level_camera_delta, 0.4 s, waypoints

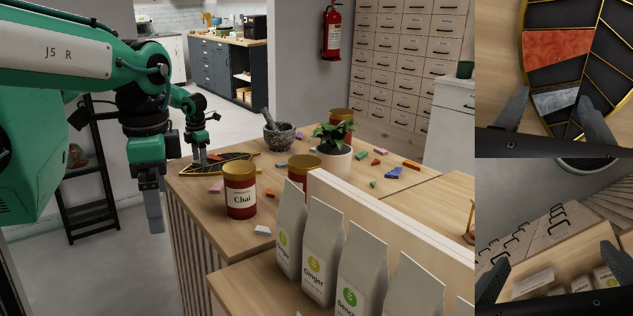R -139 292 493, 0 100 0, -16 0 99, 110. L -167 551 1224, 0 100 0, 48 0 -88, 60. Base. Camera 581, -2 41 91, 100 5 0

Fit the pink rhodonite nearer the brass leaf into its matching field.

R500500499500500500500 L511468476500488500486 B500500500
